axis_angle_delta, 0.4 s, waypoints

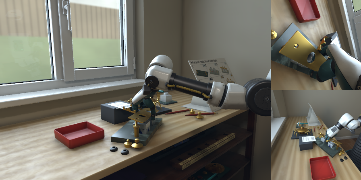R 602 -283 63, -18 -32 -93, 97 -19 -12, 29, tips 15 24 124, 24 69 126, 7 66 126, -10 40 64, -22 39 58. Base. Camera 384 495 317, 32 -93 -18, -95 -32 -2

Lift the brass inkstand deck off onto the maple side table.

position: 0.2 0.0 0.0; rotation: 0.00 1.00 -0.02 1.1; gripper: 2.7; thumb: 0.0 0.1 0.0; index: -0.1 -0.2 0.0; middle: 0.0 -0.1 0.0; ring: 0.0 0.0 0.0; little: 0.0 0.0 -0.1
base: 0.0 0.0 0.0
